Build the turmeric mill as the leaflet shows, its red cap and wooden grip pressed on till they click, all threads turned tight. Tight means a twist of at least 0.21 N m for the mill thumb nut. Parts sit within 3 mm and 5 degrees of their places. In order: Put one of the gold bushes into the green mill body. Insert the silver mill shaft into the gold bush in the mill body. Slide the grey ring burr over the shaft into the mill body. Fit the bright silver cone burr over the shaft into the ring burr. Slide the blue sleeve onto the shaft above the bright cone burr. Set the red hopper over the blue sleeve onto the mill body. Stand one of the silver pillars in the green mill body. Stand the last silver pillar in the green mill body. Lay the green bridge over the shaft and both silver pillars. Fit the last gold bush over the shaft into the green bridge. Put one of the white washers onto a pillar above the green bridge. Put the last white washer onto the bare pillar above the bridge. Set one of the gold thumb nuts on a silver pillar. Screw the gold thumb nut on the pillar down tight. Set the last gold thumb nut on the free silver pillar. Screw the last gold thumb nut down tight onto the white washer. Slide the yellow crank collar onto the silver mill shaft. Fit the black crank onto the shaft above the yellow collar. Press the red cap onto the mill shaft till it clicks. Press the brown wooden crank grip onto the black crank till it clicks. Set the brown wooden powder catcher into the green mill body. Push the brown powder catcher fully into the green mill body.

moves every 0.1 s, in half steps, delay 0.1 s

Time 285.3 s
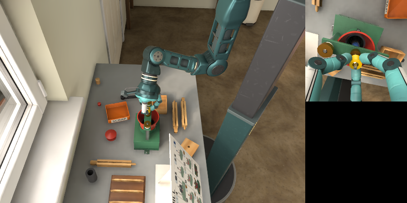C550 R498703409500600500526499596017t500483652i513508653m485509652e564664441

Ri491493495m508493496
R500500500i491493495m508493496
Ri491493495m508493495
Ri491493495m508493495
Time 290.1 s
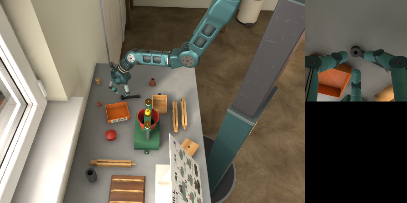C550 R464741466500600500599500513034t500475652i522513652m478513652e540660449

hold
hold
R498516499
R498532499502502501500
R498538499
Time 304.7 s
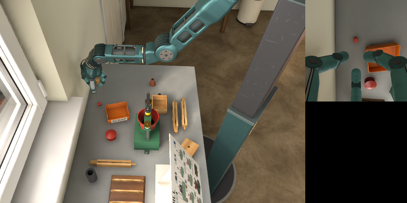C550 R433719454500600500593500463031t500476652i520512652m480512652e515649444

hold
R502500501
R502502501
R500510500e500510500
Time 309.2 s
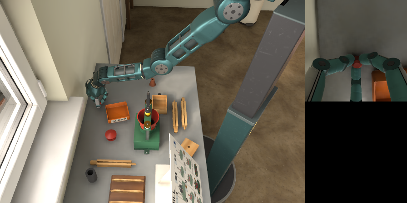C550 R434749454500600501593500464011t500488652i513507651m487508652e511666444

R500452500e502456501
R502444501e506460500
R502446501e506460500
R500454500e502458501
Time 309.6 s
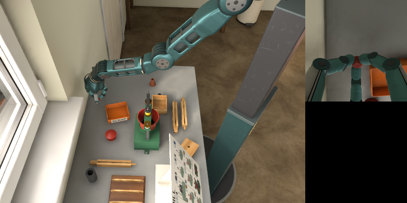C550 R434738454500600501593500464011t500488652i513507651m487508652e512658444

R500460500e499456502
R500460500e499456502
R500466500e496452500
R500480500e493460501
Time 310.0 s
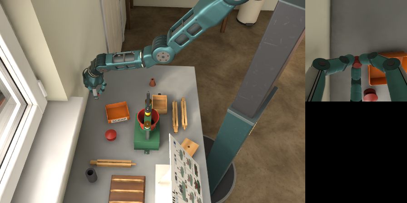C550 R434730454500600501593500464011t500488652i513507651m487508652e512649444

hold
hold
hold
hold
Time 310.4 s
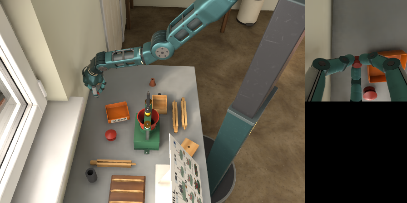C550 R434730454500600501593500464011t500488652i513507651m487508652e511646444

R518478488498496499500
R539458475497492501500
R560446460497488501500t500522487i474486481m528483479
R573446450500486500500t500524485i470484477m531482475
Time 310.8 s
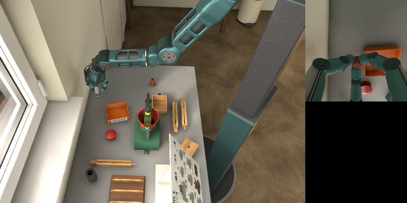C550 R440723450499600500595500468011t500488652i513507651m487508652e522654442

R582444443500484500500t500527482i468482473m534480471
R586444440501484498500t500528481i466482471m535479469
R586444440499482497500i467482472
R586444440499482497500i467482472
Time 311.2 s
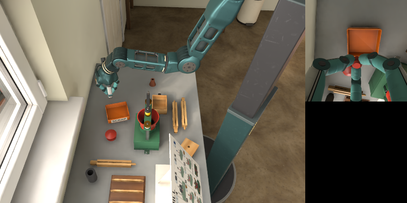C550 R457711438499600500598501479010t500488651i512507651m487507651e540661439

R586444440499482497500
R586444440501484498500
R586444440500484500500
R585444442498482499500
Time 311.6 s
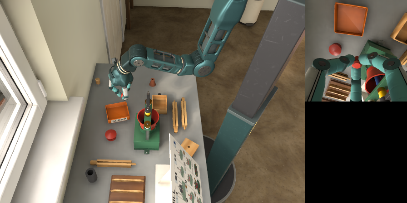C550 R472701427499600500599501489010t500488651i512507651m487507651e550663439

R586444440499482497500
R585444442499484497500
R580450444499484497500
R571462449499486497500i467482472
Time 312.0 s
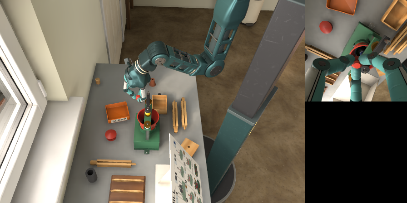C550 R491689414499600500600501503011t500488651i512507651m487507651e561664440

R550490464501490498500i467482472
R527514481i467482472
R509522493t499526483i468483474m534480472
R503514497499498497500t499521488i474487482m528483480
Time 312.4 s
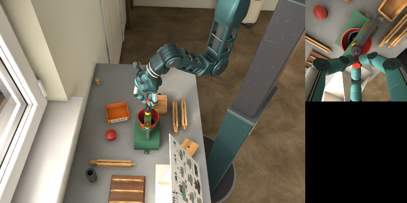C550 R498689409499600500600501507011t500488651i512507651m487507652e564664442

Rt499520488i475488483m526484481
Rt499520488i475488483m526484481
Rt499520488i475488483m527484481
Rt499520488i475488483
Rt499520488i475488483
R497510501497500501500t499520488i475488483
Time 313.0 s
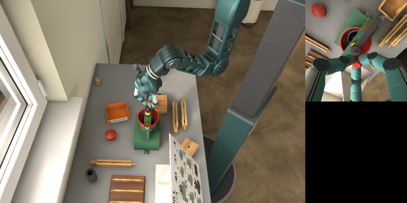C550 R498690409500600500600500508011t500488652i512507651m487508652e564664442

R495520502493500501500i475488483
R495524502i475488483
R497520501i475488483
R500512500t499520488i475488483
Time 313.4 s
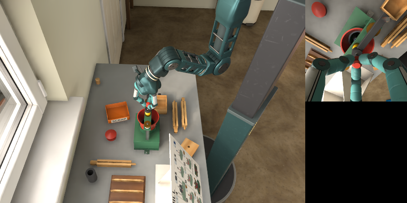C550 R497694409500600497600500508011t500488652i512507651m487508652e567664443

R500506500t499520488i475488483
Rt499520488i475488483
Rt499520488i475488483m527484480
Rt499520488i475488483m527484480
R502500501t499520488i475488483m527484480
R503502499498500499500t499520488i475488483m527484480
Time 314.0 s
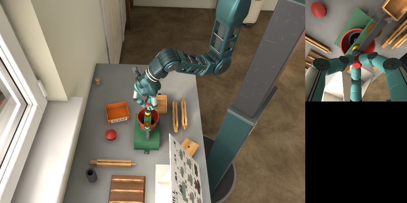C550 R497695409500600497600501508011t500488652i512507651m487508652e567664443

R501504498t499520488i475488483m527484480
R500508500t499520488i475488483m527484480
R500510500t499520488i475488483m527483480
R500510500t499520488i475488483m527483480
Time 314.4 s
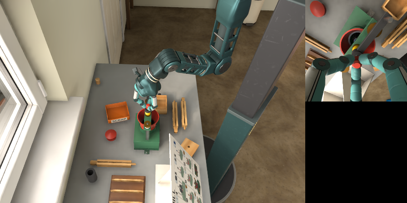C550 R498696409500600496600500508011t500488652i512507651m487508652e567664444

R500506500t499520488i475488483m527483480
Rt499520488i475488483m527483480
Rt499520488i475489483m527483480
Rt499520488i475489483m527483480
Rt499520488i475489483m527483480
R500506500t499520488i475489483m526483480
R500510500t499520488i475489483m526483480
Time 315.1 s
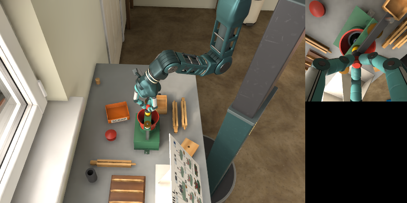C550 R498697409500600496600500508011t500488652i513507651m487507652e568664444

R500514500t499520488i475489483m527483480
R500514500t499521487i473488481m528482478
R502520501t499524485i470486478m531481475
R502524501t499527482i468484474m534479471
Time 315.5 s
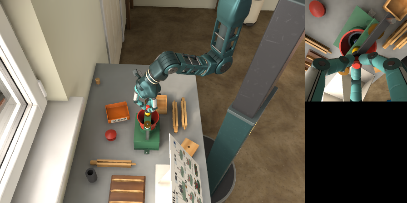C550 R497698409499600496600501508011t500488652i512507650m487507651e569664444

R502526501t500528480i467481472m535480470
R502530501i468481473
R502532501t500528481
R502530501
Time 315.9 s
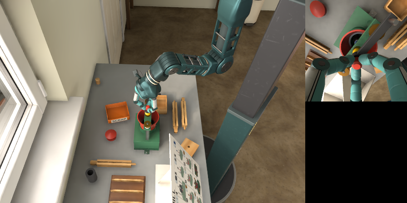C550 R497699409498600495600502508010t500489651i512507650m487507651e569664444

R502522501
R502514501
R502504501
R502496501
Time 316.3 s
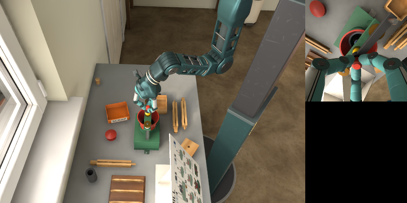C550 R497699409499600495600501508010t500489651i512507650m487507651e569664444

R502494501
R502490501t500527483i469482475m533481473
R500490500t500522487i475485482m528484480
R498492499t500524485i471484478m531482476
